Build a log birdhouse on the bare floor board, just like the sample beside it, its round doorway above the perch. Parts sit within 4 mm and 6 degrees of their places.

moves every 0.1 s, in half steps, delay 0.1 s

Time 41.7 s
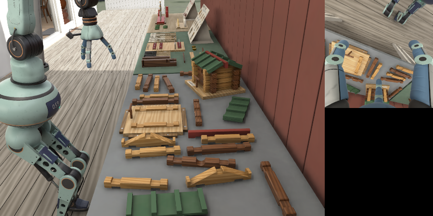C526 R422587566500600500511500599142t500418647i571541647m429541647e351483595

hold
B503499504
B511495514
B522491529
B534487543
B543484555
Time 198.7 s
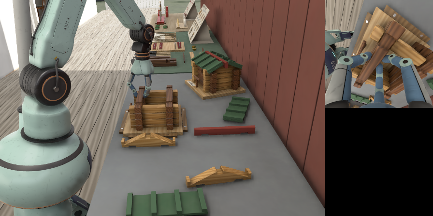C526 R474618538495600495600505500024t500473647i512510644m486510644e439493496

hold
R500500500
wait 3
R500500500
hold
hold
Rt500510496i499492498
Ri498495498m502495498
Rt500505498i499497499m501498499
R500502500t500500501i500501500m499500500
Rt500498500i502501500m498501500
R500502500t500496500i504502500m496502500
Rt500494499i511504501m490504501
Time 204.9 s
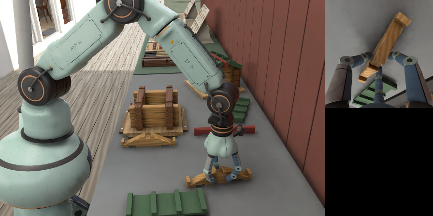C526 R536640429500600500517500401036t500474648i522514647m478513647e478518452

Ri495496499m500499499
Ri495496499
Ri495496500
Ri495496500
Ri499498499
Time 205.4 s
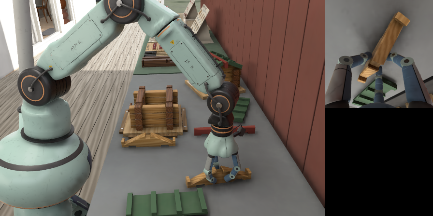C526 R537640429500600500517500401033t500473647i517512648m478513647e478518452

Rt500505498i496496497m505497498
Rt500509497i492493495m509495497
Rt500510497i490492495m510494496
Rm506495497
Ri494492496m502495498
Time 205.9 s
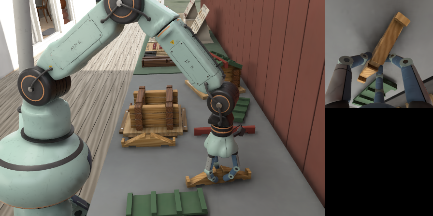C526 R537640429500600500517500401025t500473647i513511646m485511645e478518452

Ri494493496m504495498
R499496502
R498482506499502502500
R494466516
R482458541500502500500
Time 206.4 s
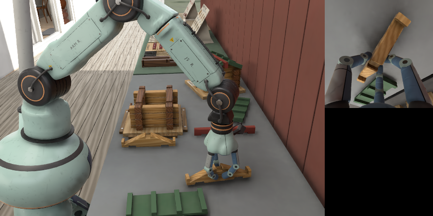C526 R536636430499600500516500401024t500473647i511511645m486510644e477515453

R471454569
R462452593500504500500
R456452605502504501500i496493497m503496498
R455450612503504502500
R455452607503506502500
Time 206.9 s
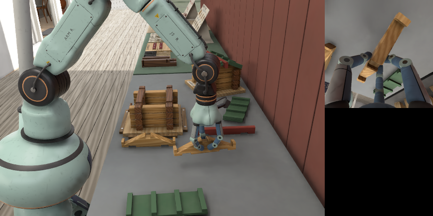C526 R526623455500600500513500401024t500473647i511511645m486510644e464502466

R455452607502506501500
R455452607502504501500
R457452608503504502500t500510496i497492497
R457452608504504501500
R454454609504504501500
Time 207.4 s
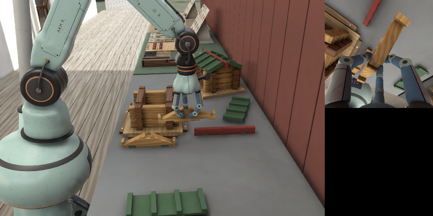C526 R512609487501600502508502400024t500473647i512510645m486511644e447492476

R455460612503506502500
R453476613
R453490618502504501500
R453498618503506502500
R452498619504506501500m502495498
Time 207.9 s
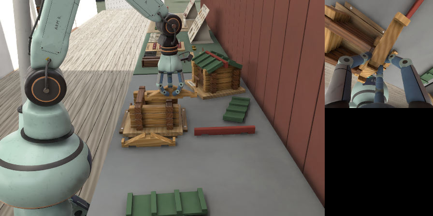C526 R501605515500600502504502400024t500473647i512510645m486511644e439489483

R452500619504506501500
R451502617
R458504602503504502500
R466506588i498491498m501495499
R478512558502502501500
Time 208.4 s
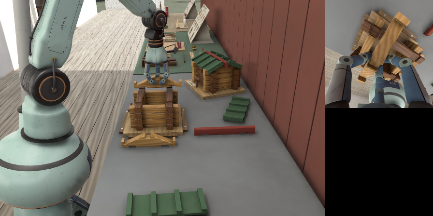C526 R488606545500600504500504400024t500473647i512510645m486510644e439491492

R488518533502502501500
R496512514i494494496m503496498
hold
hold
R499510497504500498500
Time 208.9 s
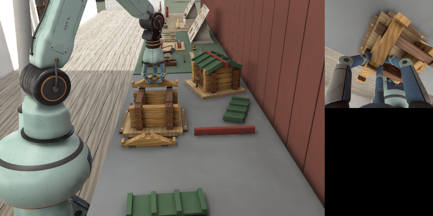C526 R487608548500600504499504400023t500473647i511511645m486510644e440493495

R499520497506498499500i497493497
R499522497
R501520498
R500516500
R500510500
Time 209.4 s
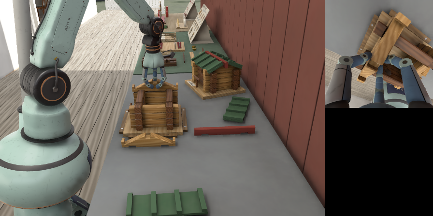C526 R487613547500600507500507400023t500473647i511511644m486510644e442494496

R500504500
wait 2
R500502500t500505498i499496499m501498499
Rt500499500i499500500m500500501
Rt500498500i502501500m498501500
Rt500496500i504502500m496502500
Rt500492500i515506501m489505501
Ri516506502m488505502
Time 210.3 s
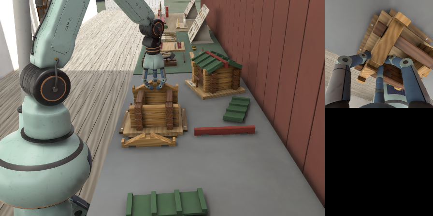C526 R487614547500600507500507400030t500469647i513512644m484512644e442494496

Rt500499500i512504502m490504502
Ri506501501
hold
R500498500
Ri501500500
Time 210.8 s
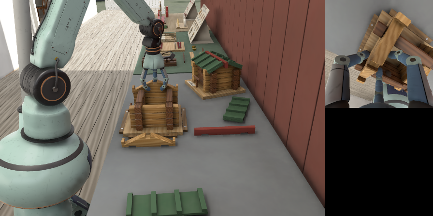C526 R487613547500600507500507400050t500466647i528517647m472517646e442494496

Rm499500500
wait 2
R500482500
R500462500
R499446494
R499442487
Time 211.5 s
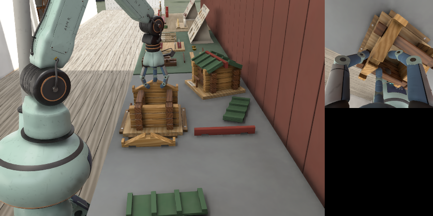C526 R487608547500600507500507400051t500466647i529517647m472517646e439492493

R496460466
R496484442497500501500
R494506412
R492520394496502499500
R490528388496502499500
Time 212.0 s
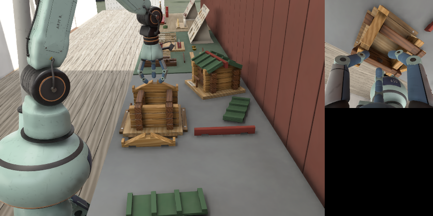C526 R486602532500600506500506400051t500466647i529517647m472517646e432487483

R490536385496500499500
R492538386496500499500
R490540385494502501500
R490548395
R493560402494500498500
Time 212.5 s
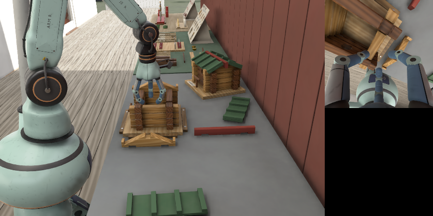C526 R483612501500600503498503400051t500466647i529517647m472517646e430485477

R495560420
R495554439496500499500
R496540459
R499526473
R499512487
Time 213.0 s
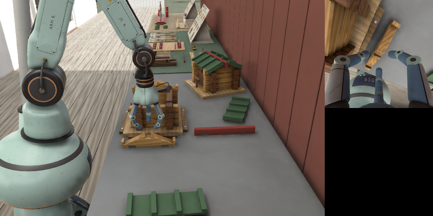C526 R481626483500600501498501400051t500466647i529517647m472517646e439488477

hold
hold
R500500500
R500504500
R497518501
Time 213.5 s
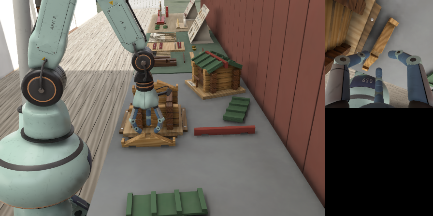C526 R481627482500600500498500400051t500466647i529517647m472517646e440489477

R496532502497500501500
R496546502
R499552502t500506500i496497500m503498500
R500542500
R501528498t500506500i496497500m503498500
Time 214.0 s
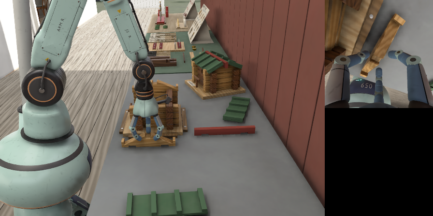C526 R481638483500600499499499400044t500471647i526515647m473516646e451494479

R498514499t500506500i496498500m503498500
Rt500503500i496498500m503498501
R500500500t500499500i499500500m503498501
Ri501500500m504497500
Rm505497500
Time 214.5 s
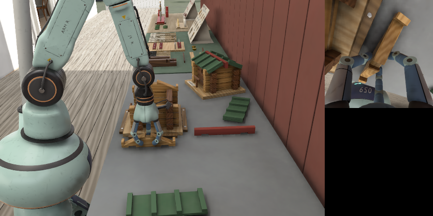C526 R481640483500600499498499400038t500473647i523514647m477514647e453495480

Rm505496500
Rm505496500
Rt500505499i496498499m503497498
Rt500509497i491495497m506496496
Rt500511496i489494496m509494495
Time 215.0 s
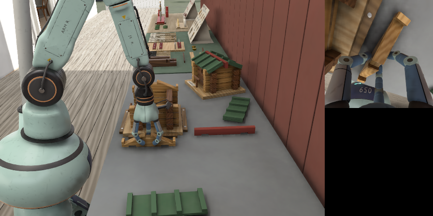C526 R481640483500600499498499400034t500473647i522513646m482511647e453495480

Ri492494496
Rt500510496i496494498m507492496
Rt500510497i498494499m504492497
Ri495495498m506493497
R500496500
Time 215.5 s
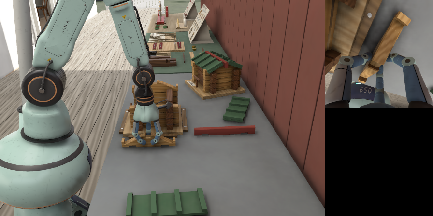C526 R481640483500600499498499400027t500474647i517512645m485511645e453495480

R501480503
R502458508
R504426522503500499500
R508400534
R508388542
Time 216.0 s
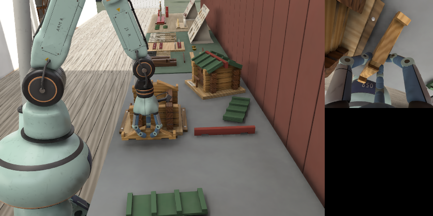C526 R482625487501600500499500400026t500474647i515512645m487511645e437488478

R509394544502500501500
R511416548
R512440554503498502500
R513472567i498494498m504493497
R517494576503500502500
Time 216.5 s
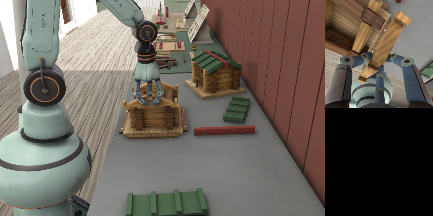C526 R484605499501600502499502400025t500474647i515512645m487511645e425484476

R513512559
R508518534504500501500
R503514514
Rm503492497
hold
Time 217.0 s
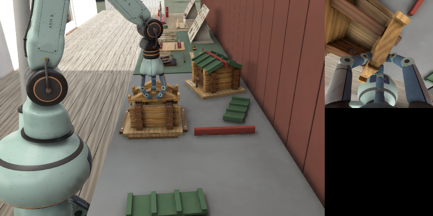C526 R487608510500600503499503400025t500474647i515511645m487511645e431486479

hold
R498510499503502499500
R494520498503504499500
R496524499
R499520502
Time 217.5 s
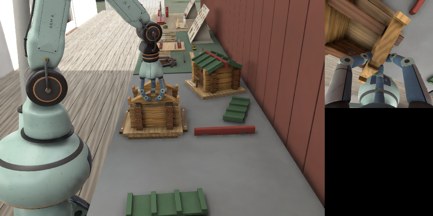C526 R486611510500600505497505400025t500474647i515511645m487511645e433486480

R500516500
R500510500i498494498m502492498
R500504500
hold
R500504500
hold
R500500500
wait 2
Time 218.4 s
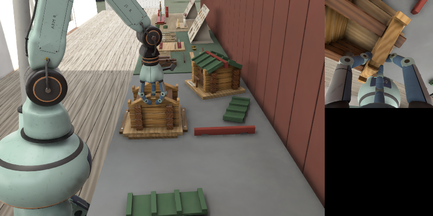C526 R486613510500600505498505400025t500474647i515511644m487511645e434487480

hold
R500500500
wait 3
Ri499496499m502494498
R500502500t500505498i500497499m501496499
R500504500t500499500i501500500m499500500
Rt500498500i502501500m498501500
Rt500496500i504502500m496502500
Rt500491500i510505501m487506501
Rt500493499i511504501m486505501
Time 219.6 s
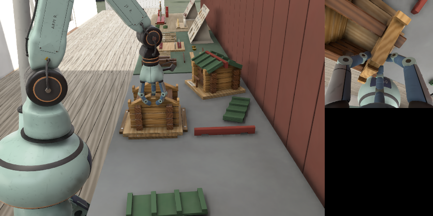C526 R486614510500600505498505400037t500468647i520514645m482514645e434487481

Rt500498500i508503502m490503501
Ri505501501
Rt500502500
hold
hold
R498480499m499500500
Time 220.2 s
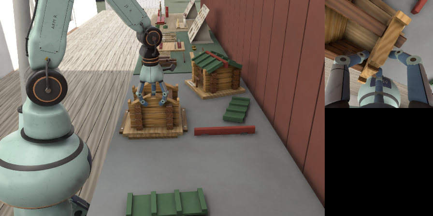C526 R486613510500600505498505400050t500466647i529516646m472517646e434487481

R500460500
R504444498
R514442497t500505500i496498500m504498500
R539460495
R567484489t500501500i499500500m500499500
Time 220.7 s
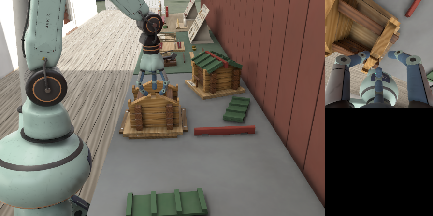C526 R490601509500600505498505400044t500470647i526515646m474515646e429485477

R592510484497498501500t500505499i495497499m505497499
R609528481t500501500i501500500m500499500
R613544482498498499500t500504499i496498499m504498499
R610554482497498498500t500499501i500500501m500500501
R605562483t500499500i500500501
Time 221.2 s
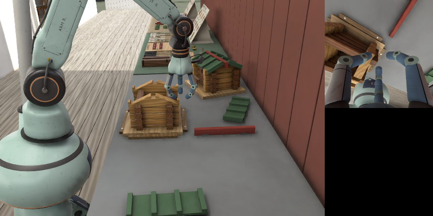C526 R521611504499600503499503400039t500473647i524514646m476514646e452495483

R603568482497498498500
R601568481
R600568483
R588560487499500497500
R571548487498498496500
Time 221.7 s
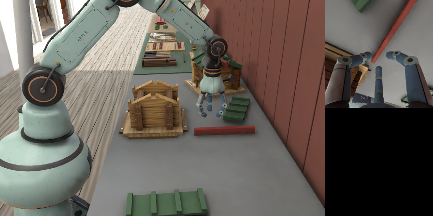C526 R545626500499600501500501400040t500472646i524514647m476514647e475515485

R550534493
R531522497
R516510498
hold
R500500500
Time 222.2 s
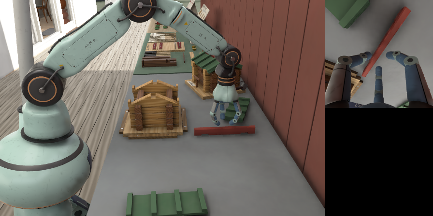C526 R553632499500600501501501400040t500472646i524514647m476514647e481522485

hold
R500502500
R501514498499500502500
R504526498
R504536498
